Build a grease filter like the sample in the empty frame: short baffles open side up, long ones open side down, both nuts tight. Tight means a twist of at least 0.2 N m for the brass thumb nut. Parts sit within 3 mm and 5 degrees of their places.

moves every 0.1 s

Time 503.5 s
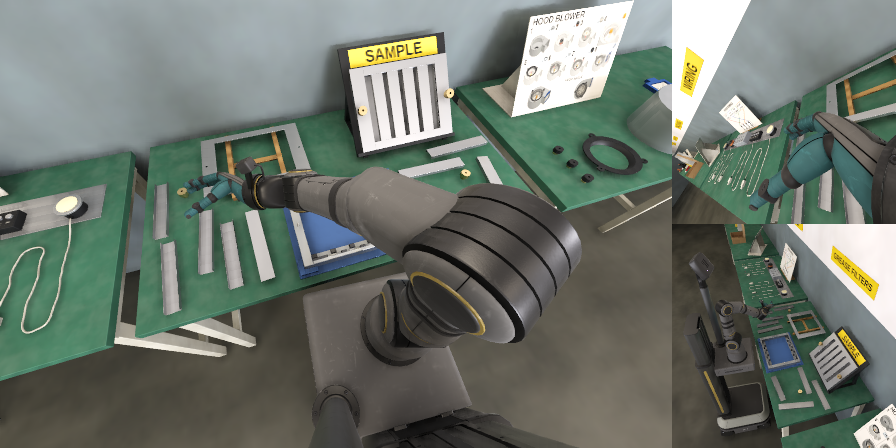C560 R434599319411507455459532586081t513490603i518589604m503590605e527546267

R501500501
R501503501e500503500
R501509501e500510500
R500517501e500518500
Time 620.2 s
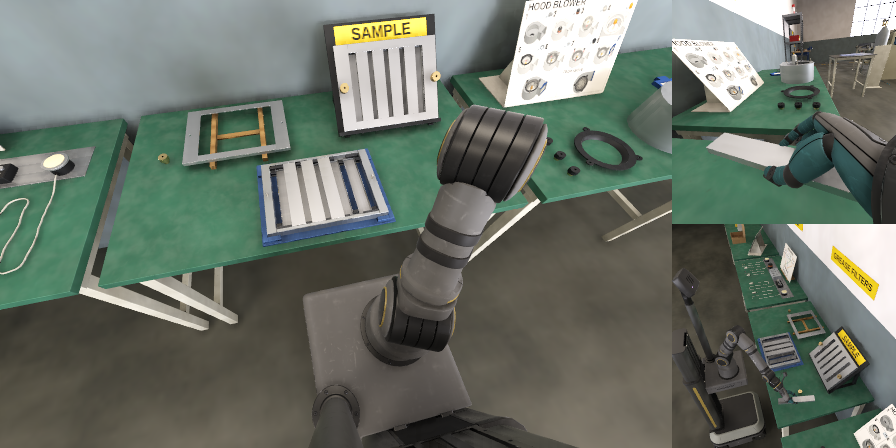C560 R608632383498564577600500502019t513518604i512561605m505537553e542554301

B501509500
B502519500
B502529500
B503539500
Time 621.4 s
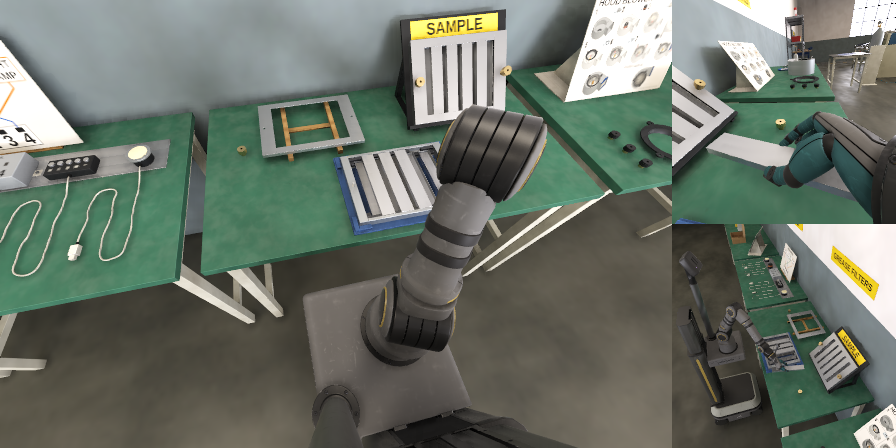C560 R608632384498564577600500502019t513518604i512561605m505537553e546554302

B505563501
B505558500
B504551500
B503543500
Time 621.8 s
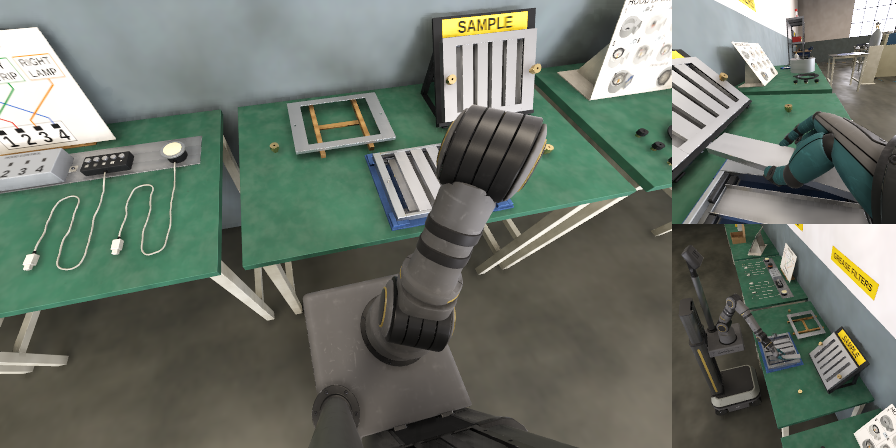C560 R608632383498564577600500502019t513518604i512561605m505537553e543554301

B502535500
B502526500
B501515500
hold
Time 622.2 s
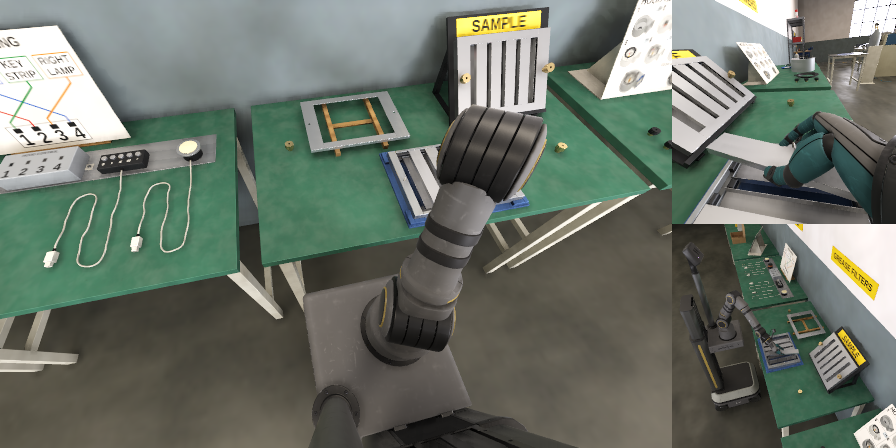C560 R608632383499564577600500502019t513518604i512561605m505537553e543554301

hold
Rt500512497
hold
hold
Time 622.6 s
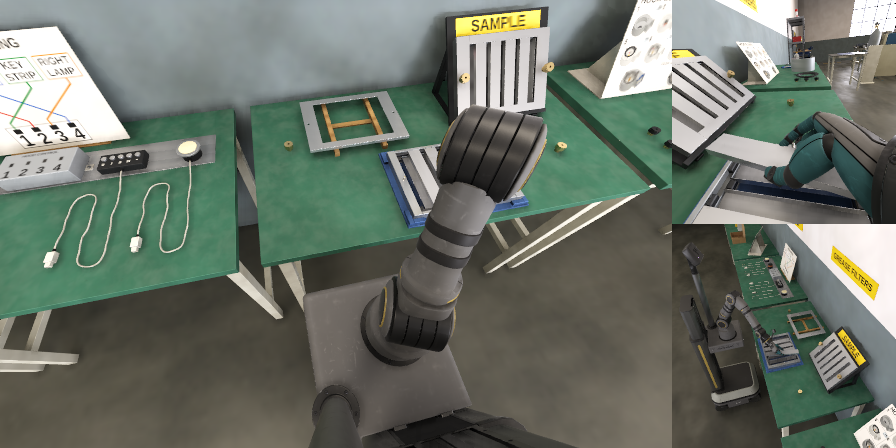C560 R608632384498564577600500502019t512518604i512561605m505537553e542554301

hold
R496504495500498500500
R493509491501495500500
R494510491502488500500
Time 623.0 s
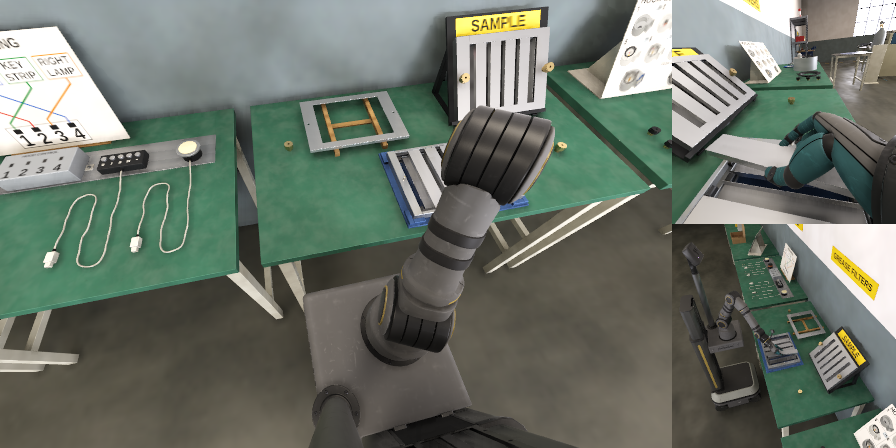C560 R606635381495564577600500506019t511518604i512561605m505537553e543553300

R497509495503483500500
R498511497503486501500
R498515498502492501500
R498512499
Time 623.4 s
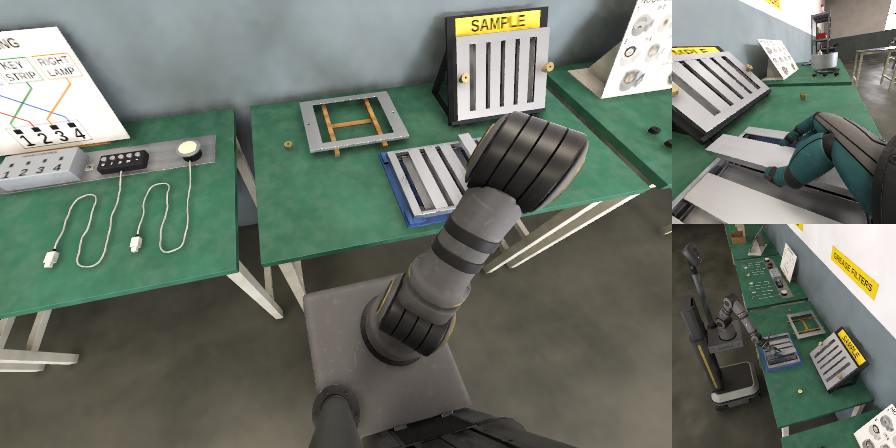C560 R605639380484561577598500521019t511518604i512561605m505537553e551554299

hold
hold
hold
R501502501500501501500
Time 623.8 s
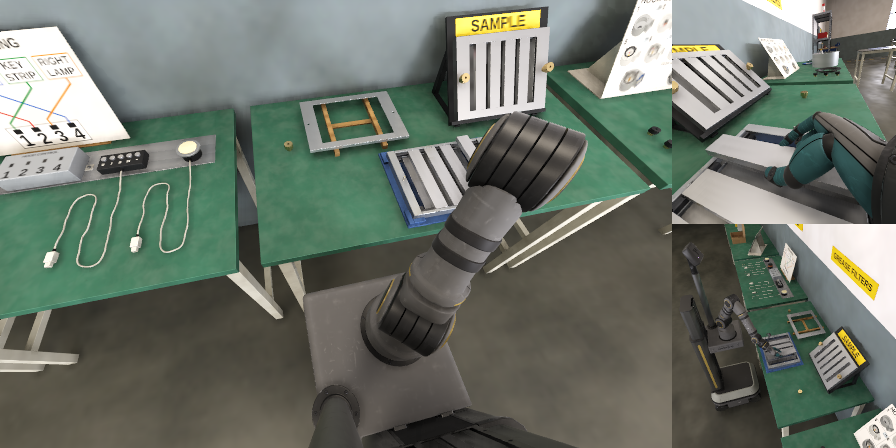C560 R605640380483561577598500521019t511518604i512561605m505537553e552555299

R502504501500502502500
R502507500
R501508499
R500506498
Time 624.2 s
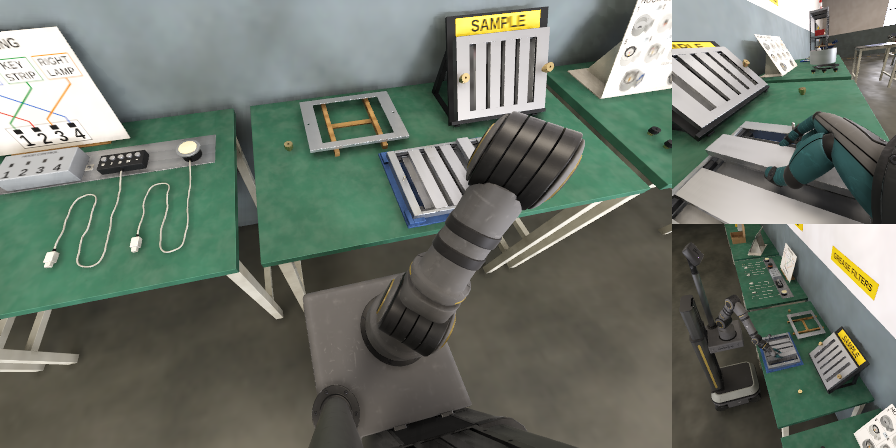C560 R606642380484561578598502519019t511518604i512561605m505537553e552556301

R500504498
R500505499499500499500
R501507500497500499500
R500508500
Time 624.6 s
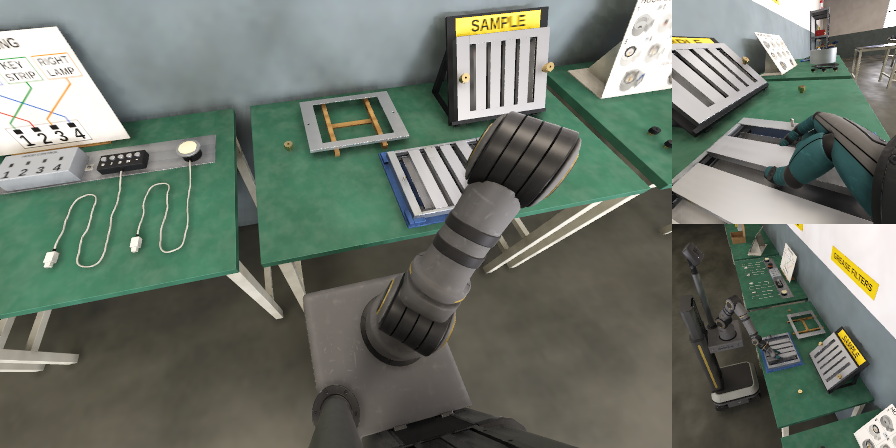C560 R606644380484562577598501520019t512518604i512561605m505537553e553557302

R500507500498500500500
hold
R500502500499500500500
hold
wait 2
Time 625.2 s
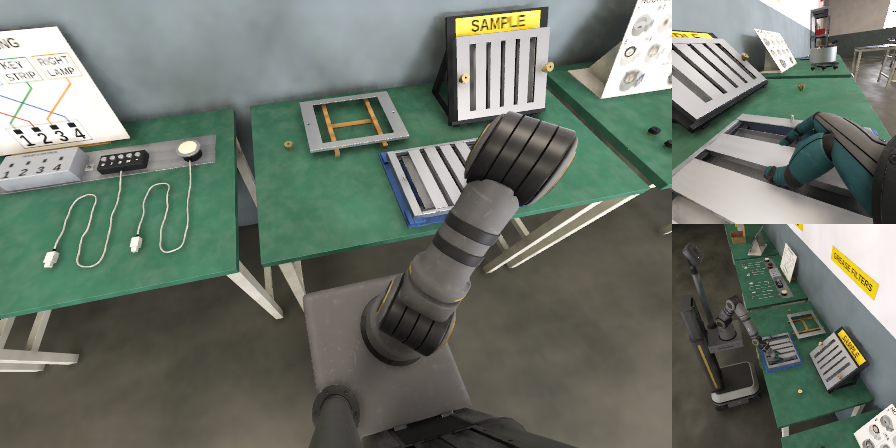C560 R606646380484564575598501519019t512518604i513561605m505537553e553557303

Rt501506499i501494499
Rt500501500i499500500
Rt500499500i500501500
Rt500498500i500502500
Ri500502500
Rt500498500
R500493501i500501500
R500482501
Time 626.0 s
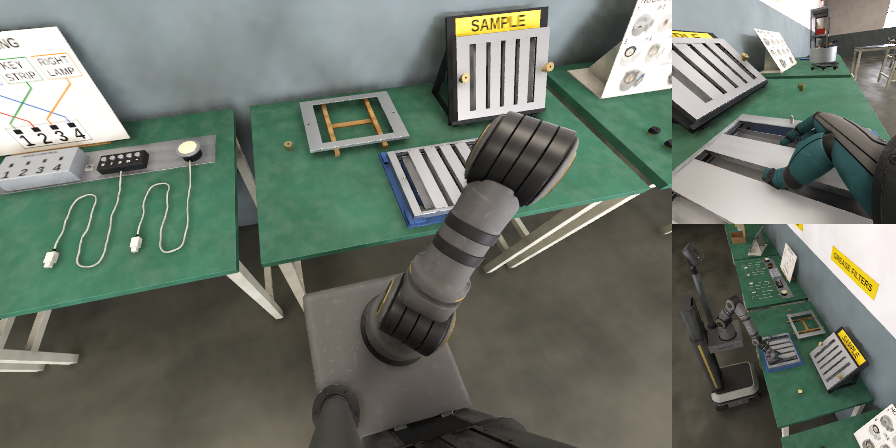C560 R606645380484564575598501520024t512515604i512565606m505537553e553557303

R500469500m500499503
R500459500m500500505
R500456500m500500505
R500461500m500500505
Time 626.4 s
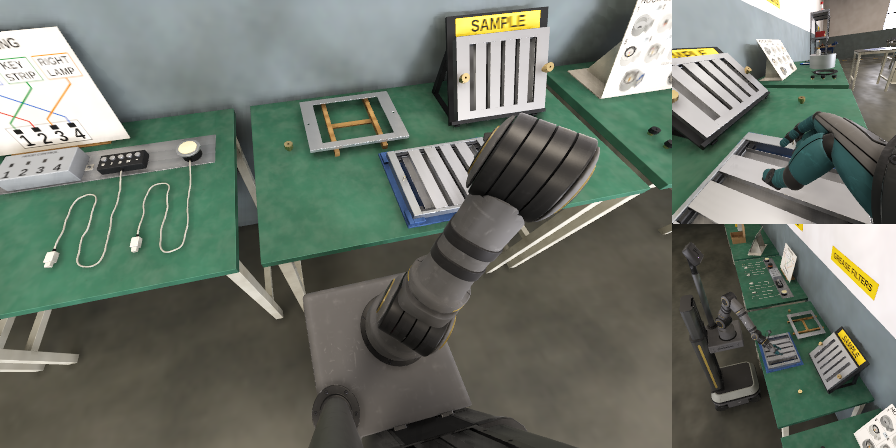C560 R606633380484564575598501519024t512514604i513565606m505537557e549552295

R500472501m500500504
R500485501m500500504
hold
hold
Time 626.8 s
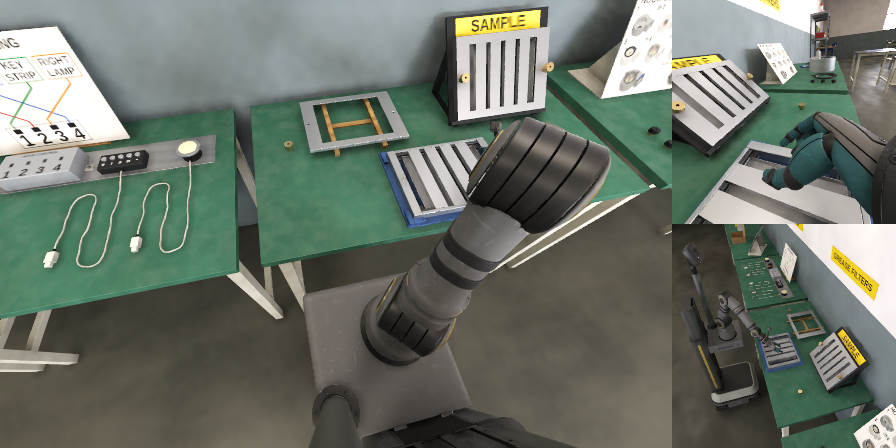C560 R606625380484564575598501519024t512514604i513565606m505537562e547550290

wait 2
Rt500497501i501503501m500500504
Rt500490501i501511501m499502517
Rt500482500i504519499m499519535
Rt501479499i505519498m500546538
Rt501484498m501546526
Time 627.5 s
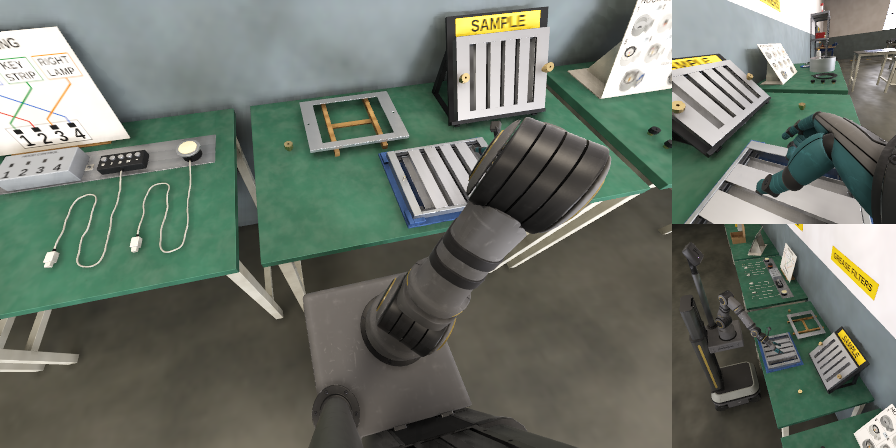C560 R606625380484564575598501520056t512499605i516582606m504552597e547550290

Ri504507499m501536509
Rm501517500
hold
hold
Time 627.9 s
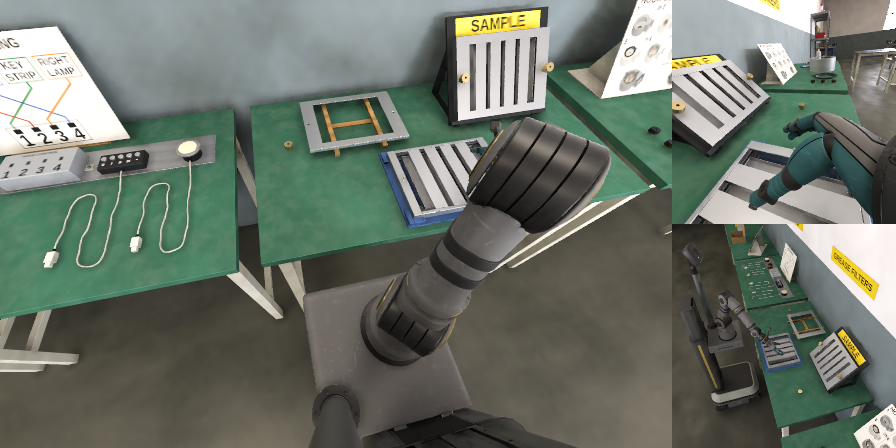C560 R606625380484564575598501520081t513490603i520589604m505588605e547550290

hold
R499500502499499499500
R495500508497497496500
R488500516493493493500
R480501524490488489500
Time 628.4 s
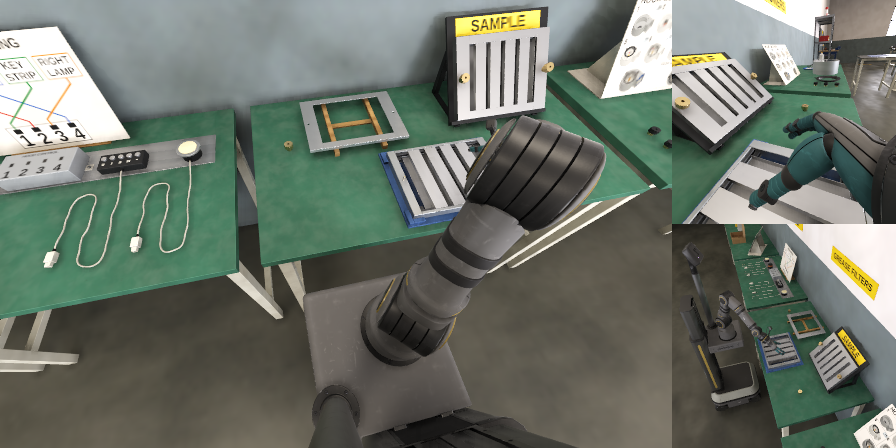C560 R604626382484567572597498523081t513490603i520589604m505589605e547550292

R471501531486483486500e496503511
R461502537484479483500e495504513
R449501541482474481500
R438502542481469480500
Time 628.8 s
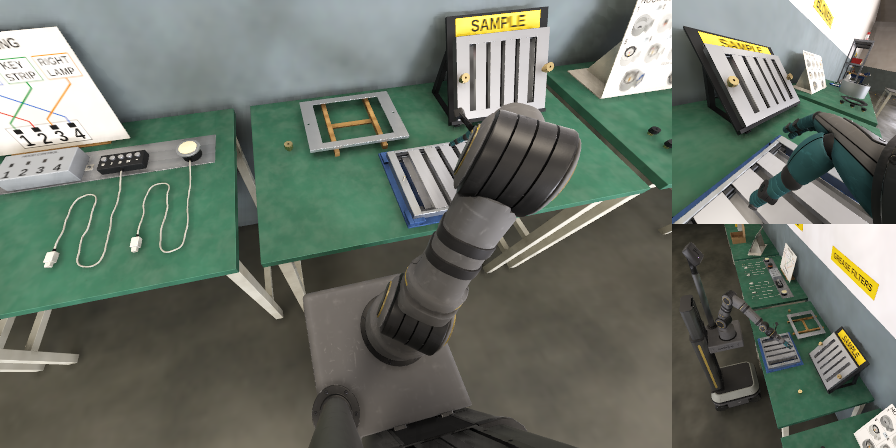C560 R593626392483581557589487544081t513490603i520589604m505589605e545552296

R428501540481464480500e489506517
R420500536482461481500e487507517
R412499531484458482500e485507517
R410498525486457483500e485507515
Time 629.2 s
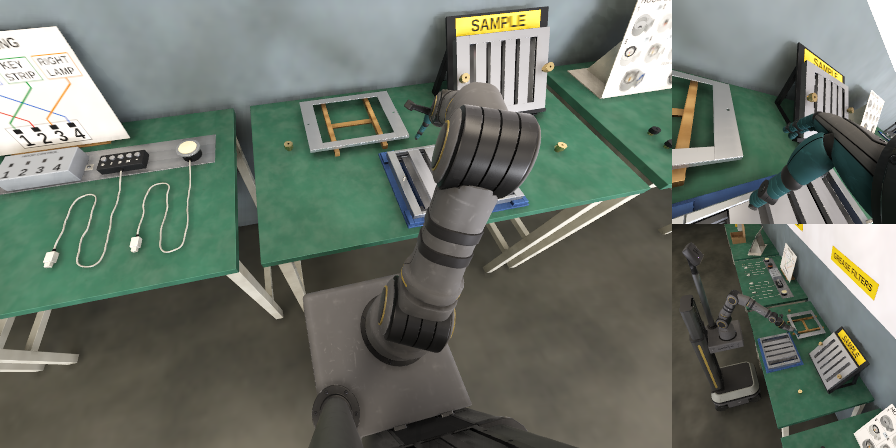C560 R563627407487596525550485585081t513490603i520589604m505589605e540554303

R413497518489458485500e485506514
R419496511492461488500e486506511
R429495506495465491500e488505509
R442495503497471493500e490504506
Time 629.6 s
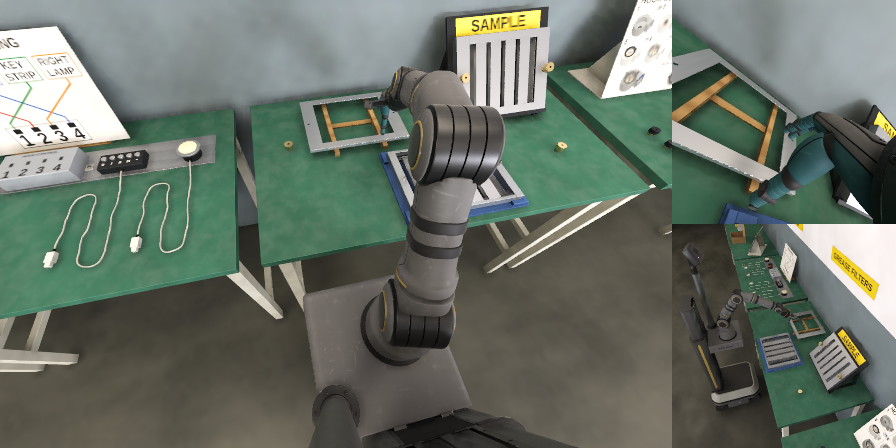C560 R532626411496600509500491600081t513490603i520589604m506589605e535556307

R459496501499479495500e493503505
R476498500499487497500e496502502
hold
R498499500
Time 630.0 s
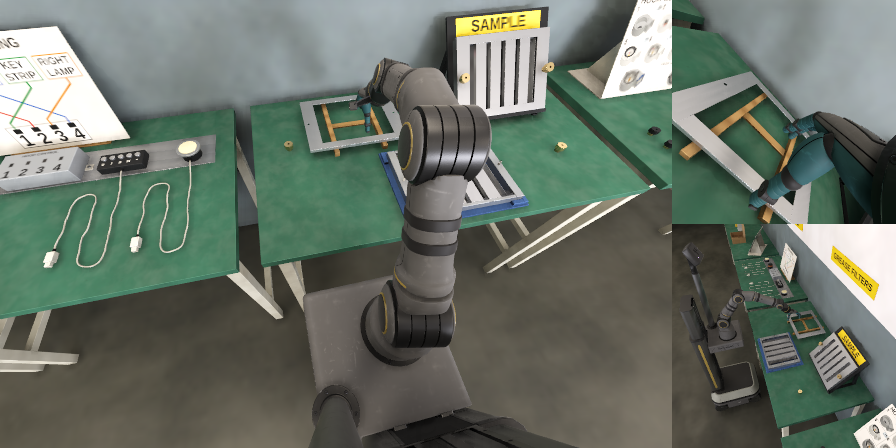C560 R521625411499600507479493598081t513490603i520589604m505589605e533557309

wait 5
R501500500
hold
hold
R501508500t500504501i500499500m500499500
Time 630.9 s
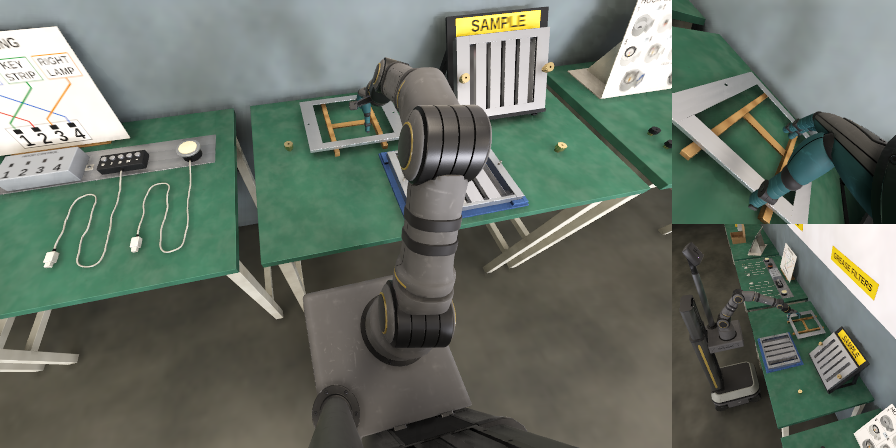C560 R521625411499600507479493598081t513490603i520589604m505589605e533557309

R501517500t500511501i500494501m500493500
R501525500t500516501i500488501m500488500
R501526500i500487500m500488500
R500523500t499511500i500489500m500488500
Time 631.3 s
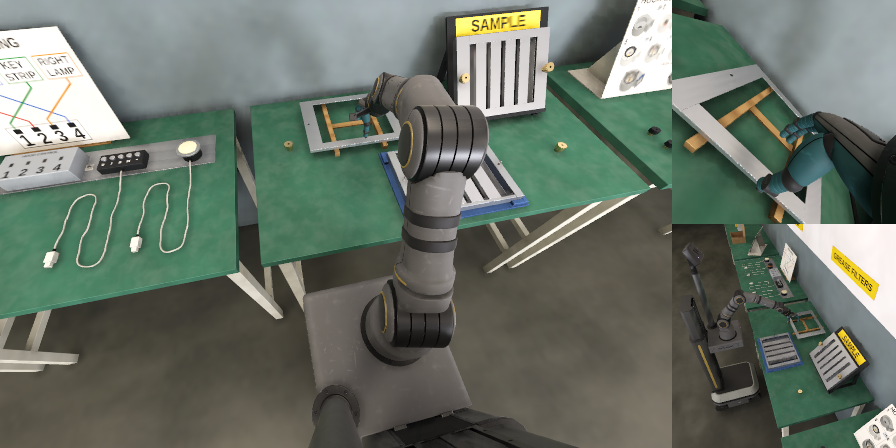C560 R522634411499600506479494598059t513505605i520576605m505577605e533559311

R500518500t499510500i500489500m500488500
R500510500t500506500i500495500m500489500
Rt500505500i500495500m500495500
R500501500t500499500i500499500
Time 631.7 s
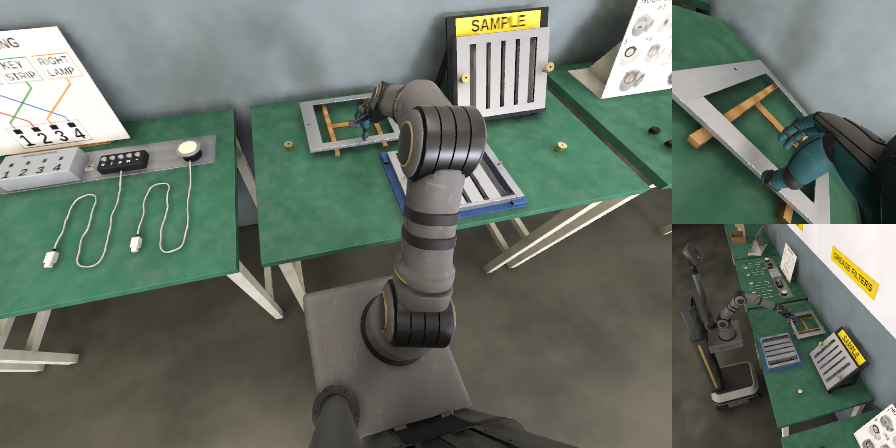C560 R521638411499600507479493598042t513513605i520568605m505567605e534560312

Rt500504500i500498500m500499500
Rt500501500i500498500m500498500
R500501500t500502500
R500510499500500501500i500498500
R499520499t500504500m500498500
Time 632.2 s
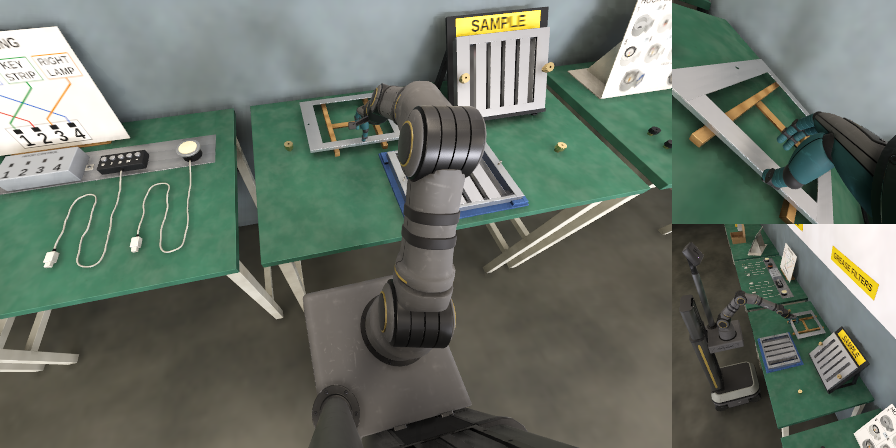C560 R521640411498600506479493598039t513514605i520566605m505565605e534560313

R499523499t500500499m500499500
R499520499t500499500i500499500
R500512499t500498500
R500505500
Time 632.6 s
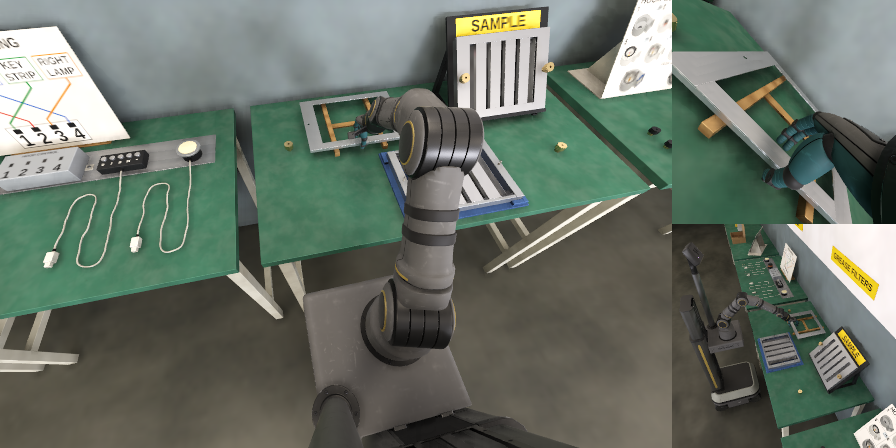C560 R521646411498600506479493598038t513514604i520565605m505564605e535562315

hold
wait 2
Rt500505500i500495500m500495500
hold
Rt500505500i500495500m500495500
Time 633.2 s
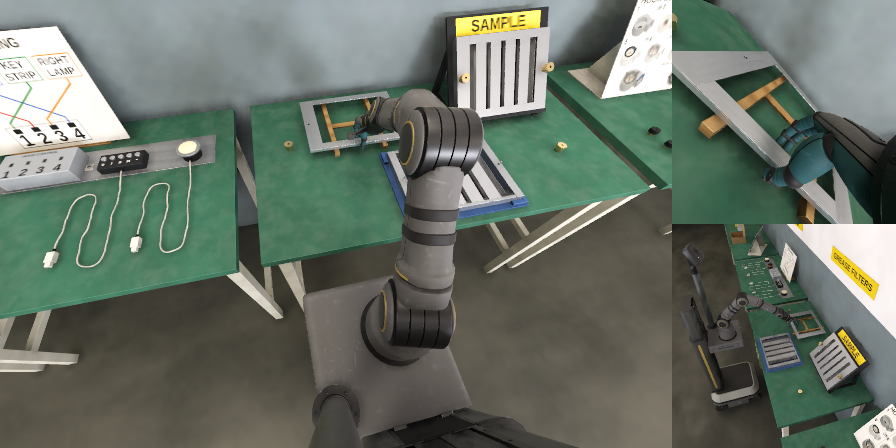C560 R521646411498600506479493598032t513517605i520561605m505561605e535563315

Rt500505500i500495500m500495500
Rt500504500i500495500m500495500
Rt500504500i500495500m500495500
Rt500505500i500494500m500495500
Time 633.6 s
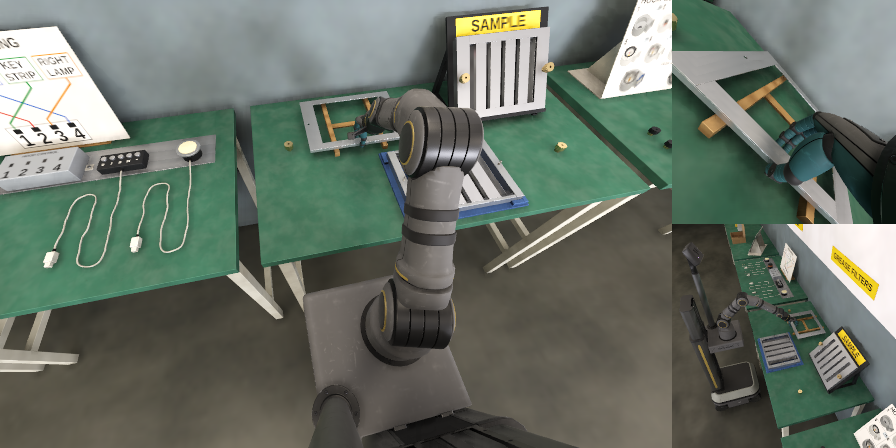C560 R521646411498600506479493598023t513521605i520556606m505556606e535563315

Rt500502500i500496500m500500499
Rt500507498i500497499m500497498
Rt501514496i499494498m500494497
Rt502519493i499491496m499490496
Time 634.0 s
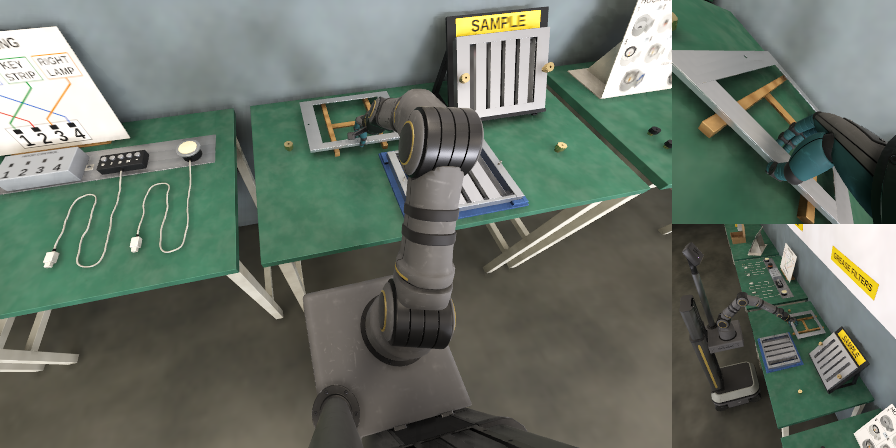C560 R521647411498600506479493598018t513524604i520554606m506554605e535563315

Rt502518494
R500494500i499490497m499491497
R500486500i498489497
R502474497m500492497
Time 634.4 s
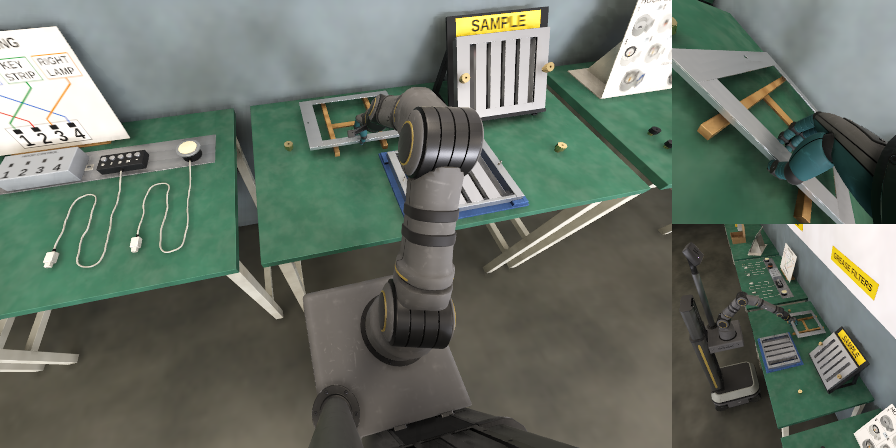C560 R521644411498600506479494598015t513526603i520555605m505553605e535562314

R506464492
R512463480
R520473467
R526485457
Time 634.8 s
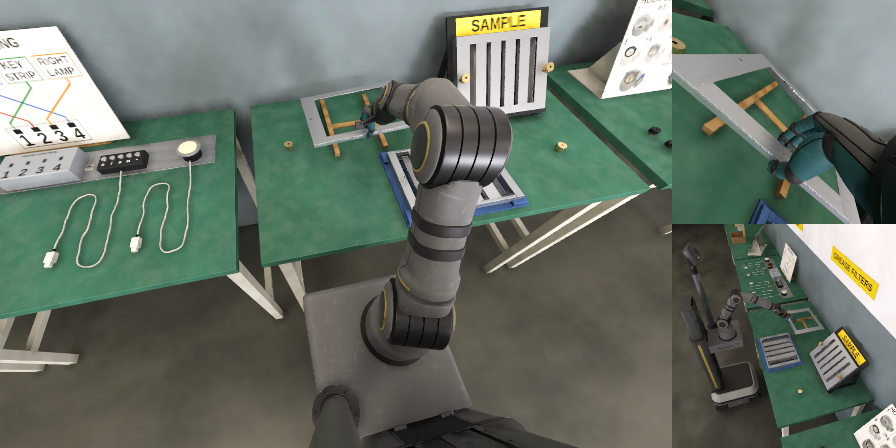C560 R526633402498600506479493598015t512526603i520555605m505552605e536555305

R529494453
R530498451
R530500451499500500500
R532500453
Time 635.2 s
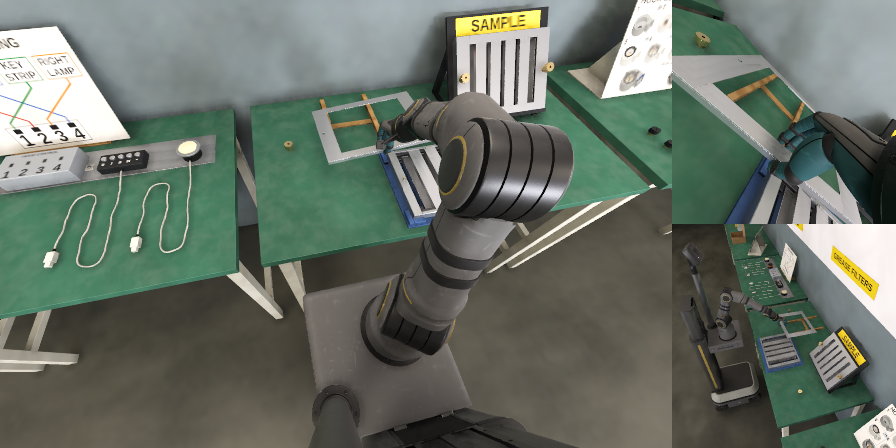C560 R537632385498600506479494598015t512526603i520555605m505552605e539549291

R533500455498500500500
R537500457
R540500460
R544500464499500500500
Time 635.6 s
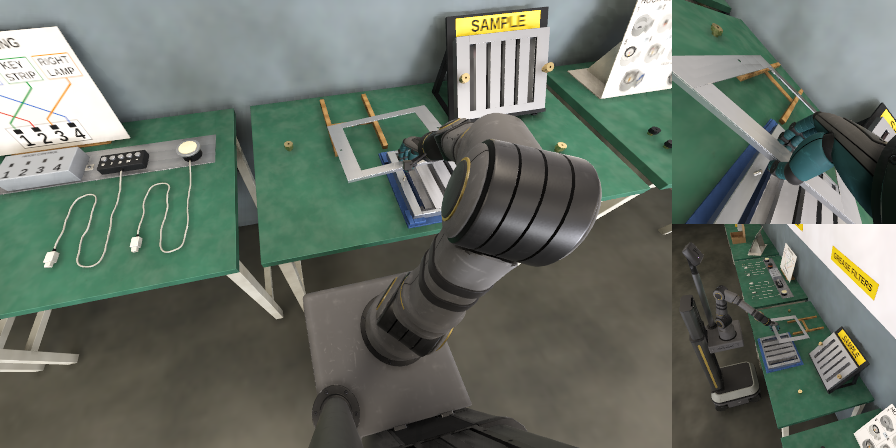C560 R550632369498600504480495598015t512526603i520555605m505552605e537546280

R546500467498500500500
R549500472
R552500476498500499500
R554500480
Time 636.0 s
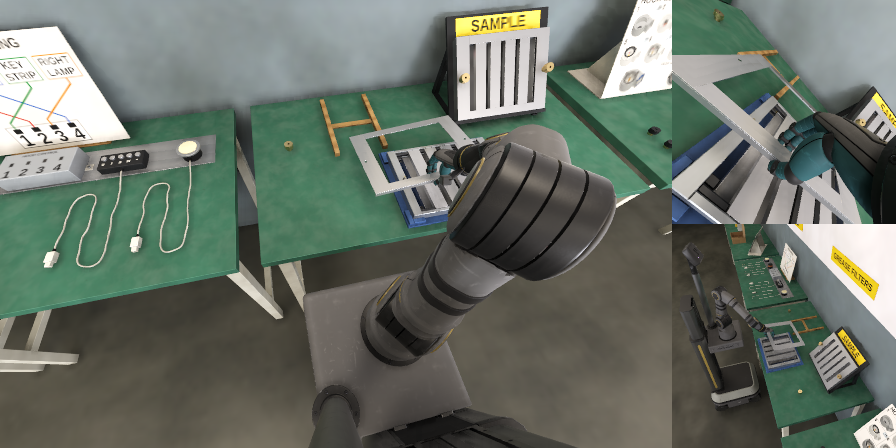C560 R568632359499600502479498598015t512526603i520555605m505552605e538546278

R555499482
R551499484499500500500t503515496i498488496
R546500487
R537502490499500500500
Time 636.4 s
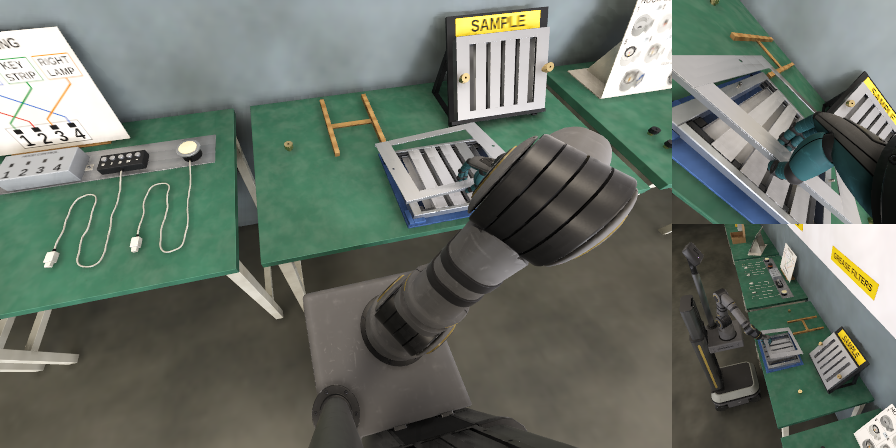C560 R587632353499600500479500598015t512526604i519554605m505552605e544547281

R527506493
R516506496
hold
hold
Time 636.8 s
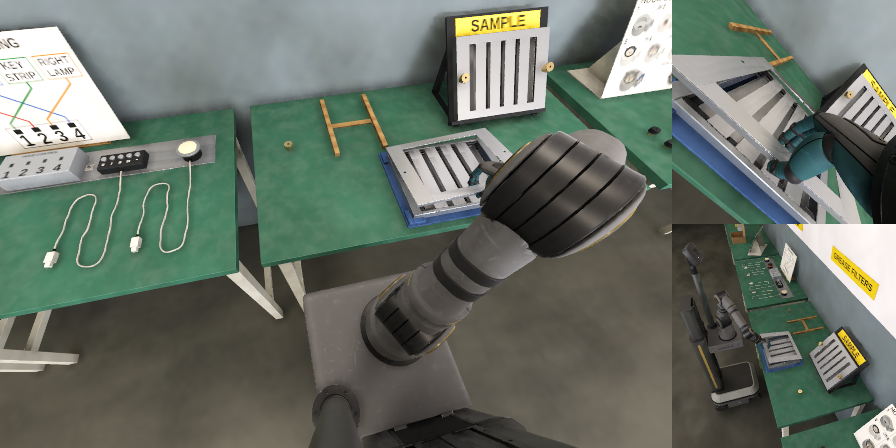C560 R592634351499600499479500598015t513525604i519554605m505552605e548548283

hold
R500499500501500500500
hold
R500502500501500501500
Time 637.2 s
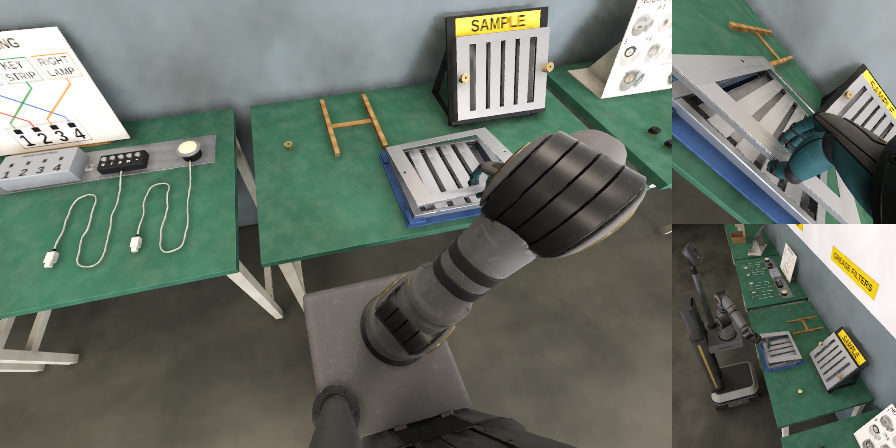C560 R592634351500600500479500598015t513525604i519554605m505552605e548548283

R500506500501501503500
R501510499501501504500
R501512499501501504500
R501510497501501503500
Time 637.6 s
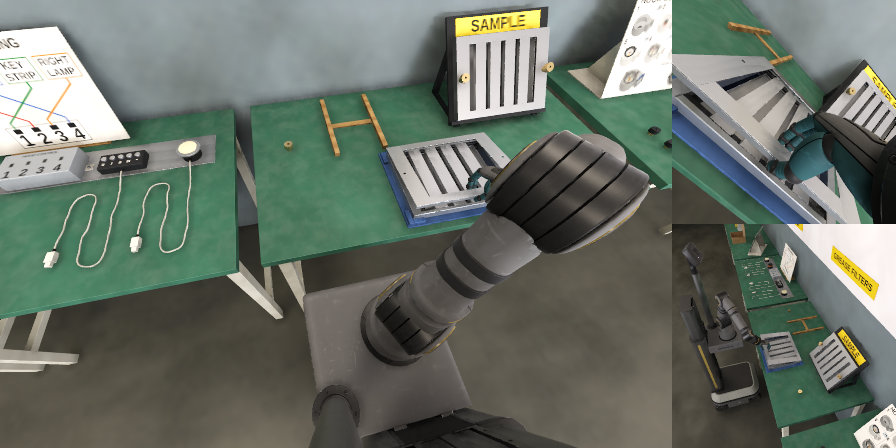C560 R592638351495600500480499598015t513525604i519554605m505552605e551549285

R501506494501501502500
R501502493
R501500496
hold
hold
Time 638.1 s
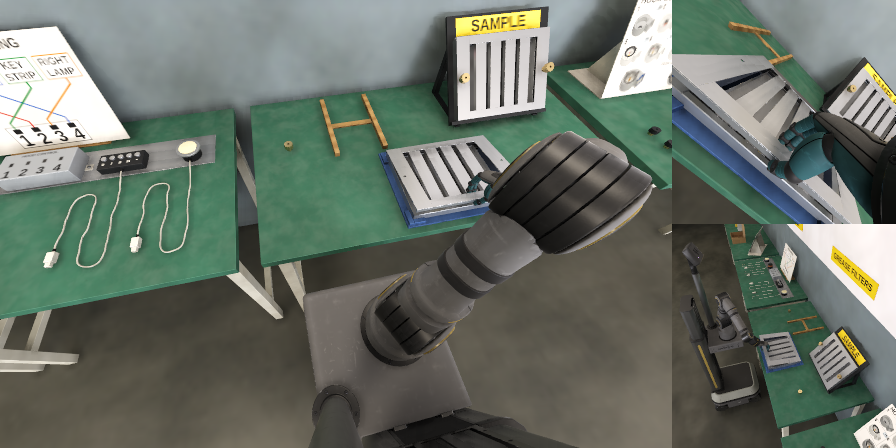C560 R593640349494600500481499598015t513526604i519555605m505552605e552550285

R501502498502500500500
R501506497503500501500
R501508498504500501500
R501509498505500501500
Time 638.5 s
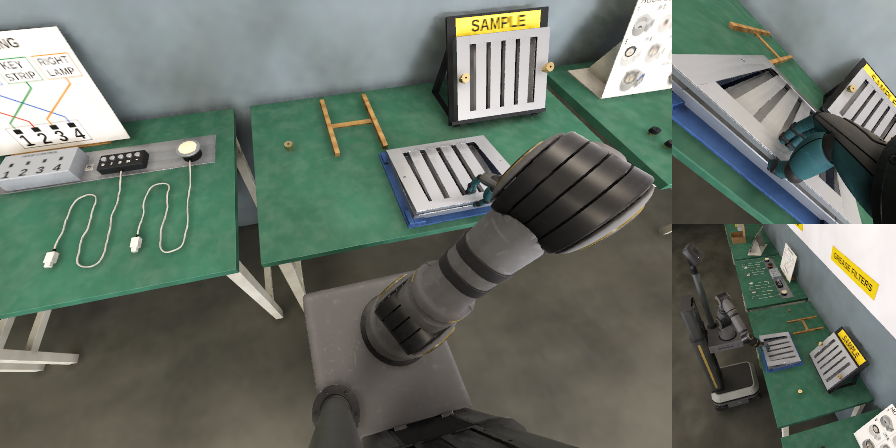C560 R593641349493600503481496598014t513527604i519555605m505552605e553550285

R501507499t501514496i499487496
R501505499504500501500
hold
R500502499
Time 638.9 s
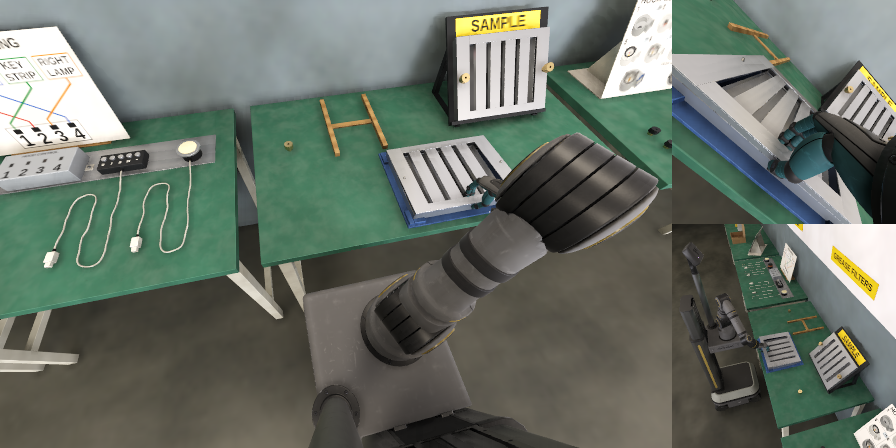C560 R593643349492599507481492598014t513526604i520555605m505552605e554551285

hold
hold
Ri498488496m500495498
R500499500501500500500
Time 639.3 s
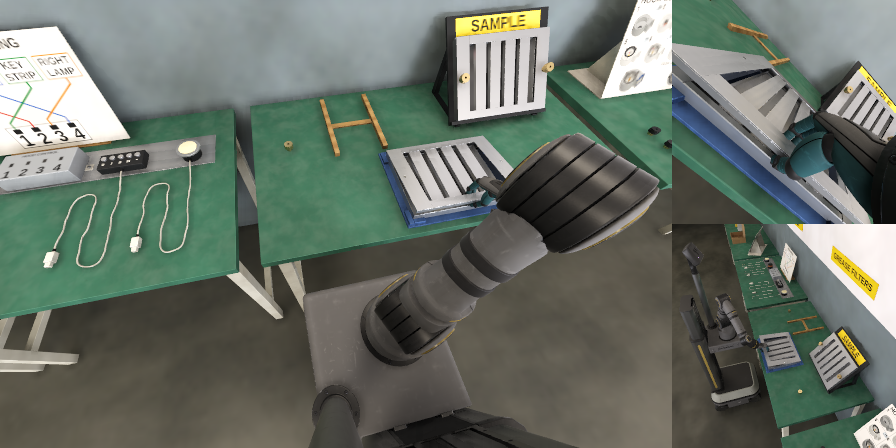C560 R593644349492599507481491598002t513534602i519551604m505545602e554551285

Ri498488496m500497499
Rm500498500
hold
R500500499499500500500t500507497i499491497
Rt500503499i500496499m500500499
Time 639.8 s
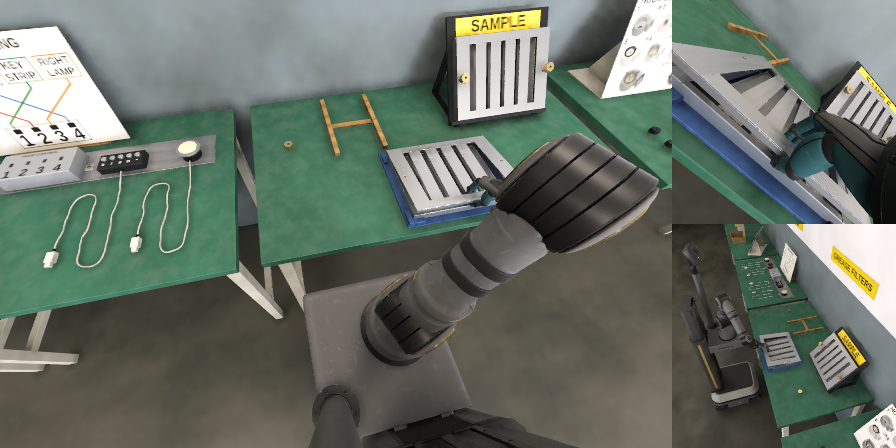C560 R593644349493599507481492598000t513533602i519549604m505543602e554551285

Rt500499500i500501500
Rm500502500
Rt500498500i500501500m500502500
R500500500t500497500i500501500m500503500
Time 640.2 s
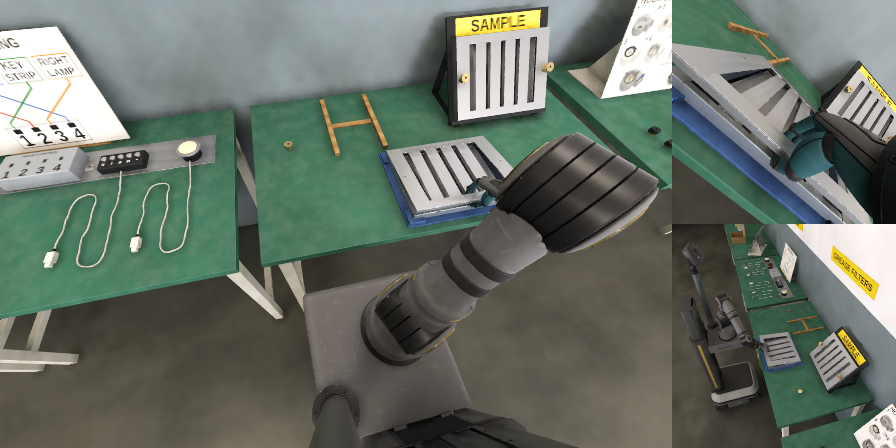C560 R593644349493599507481492598005t513532603i519552604m505545602e554551285

Rt500494501i500504500m500506501
Rt500487501i500512500m500516502
Rt500486502i500515501m500516503
Rt500487501i501515500m500513502
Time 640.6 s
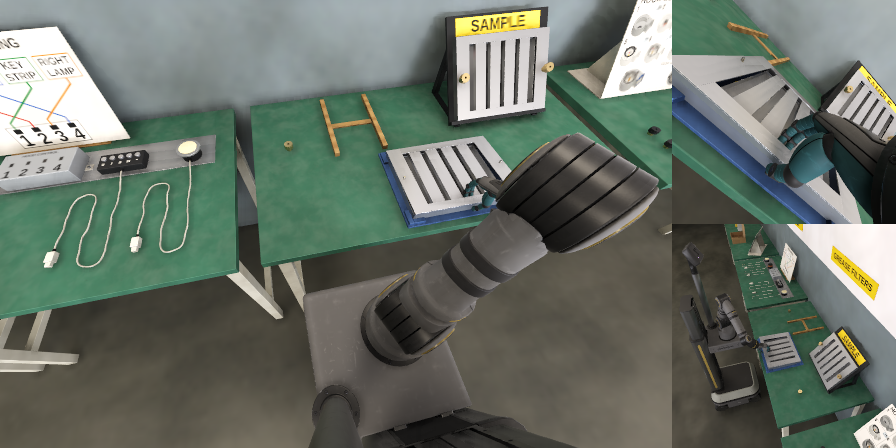C560 R593644349492599507481492598031t513519604i519565605m505560604e554551286

Rt500494501i501504501m500508502
Ri501497500m501506501
R500499501m501505501
R500491500m501503501
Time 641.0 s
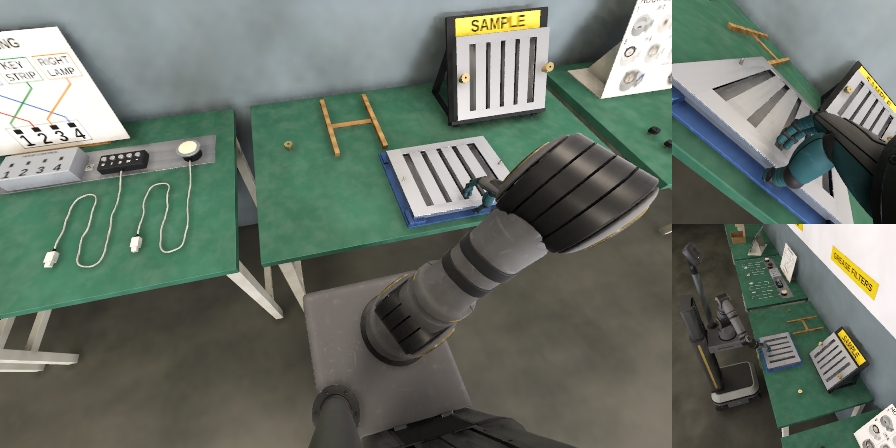C560 R593644349492599507481492598038t513515605i520565605m506566605e554551285

R500479500
R500470500m500497500
R500468500
R500476500m499497500
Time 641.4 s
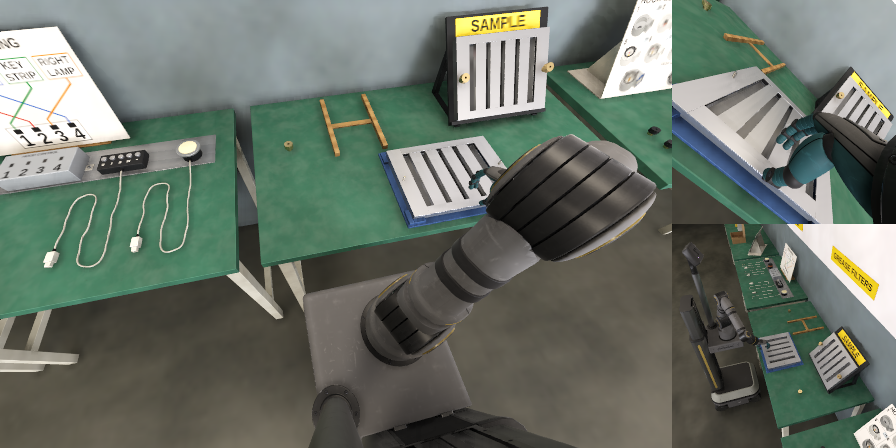C560 R593633349493599507481492598037t513515605i520564605m506565605e550549283

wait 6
R499500501
hold
hold
R500500501
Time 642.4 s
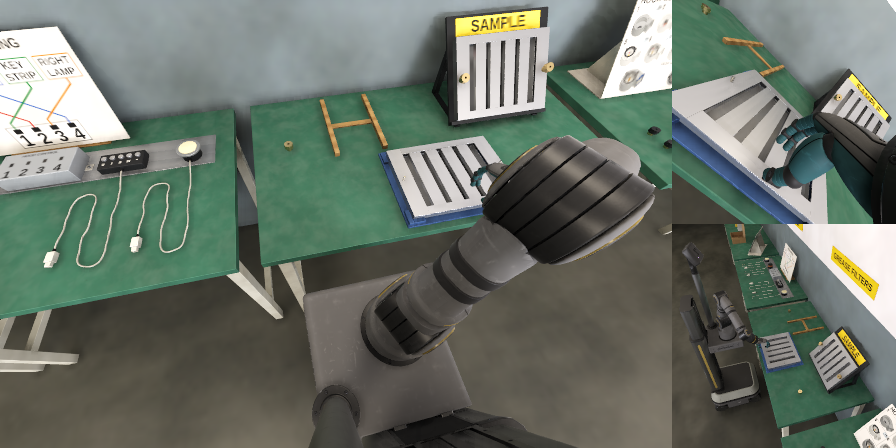C560 R593632349492599507481492598036t513515605i520564605m505564606e549548282

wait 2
Rm500499500
Rt500495501i499505502m500493496
Rt500487501i497515502m499481485
Rt500479500i494520500m500474468
Rt500479498i494519497m500480464
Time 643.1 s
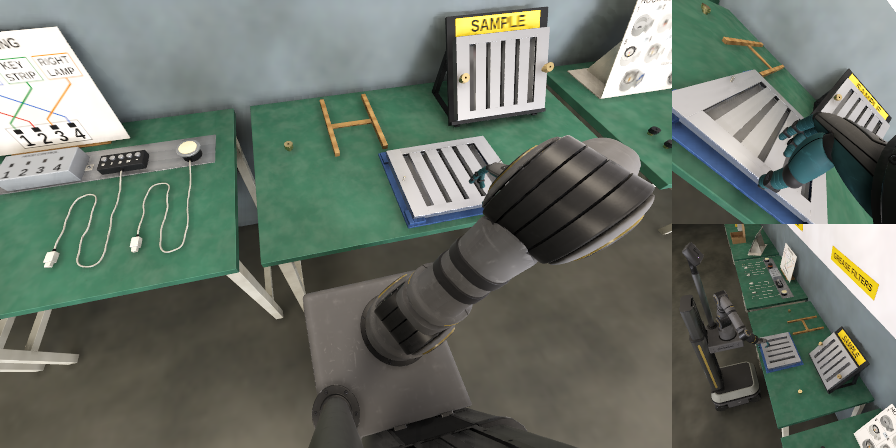C560 R593632349492599507481492598045t512504606i518578607m504545591e549548282

Rm501491476
Rm501500488
Ri499502499m500500494
Rm500500496
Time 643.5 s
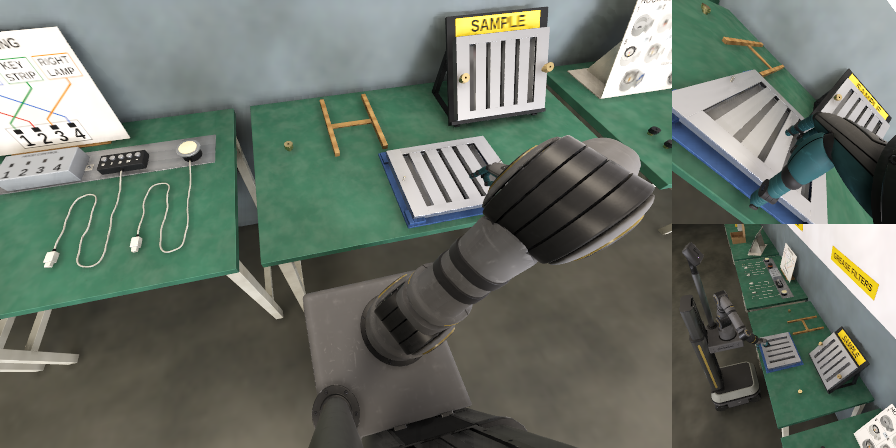C560 R593632349492599507481492598060t512490603i513588604m505537565e549548282

hold
hold
R490500505499499500500t500507501i499497501
R478500511499498499500t500510499i499492497
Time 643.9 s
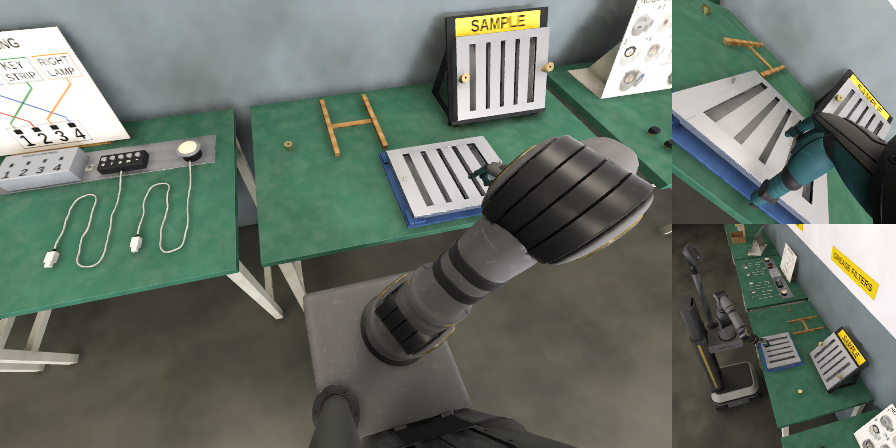C560 R591632350492599507481492598055t513493604i513585605m505537563e548548282

R463500518t500514493i500488491
R453500522500497499500t500513488i500489489
R446501525500497499500t500510488i500491488
R443501527499496499500t500507494i500495496
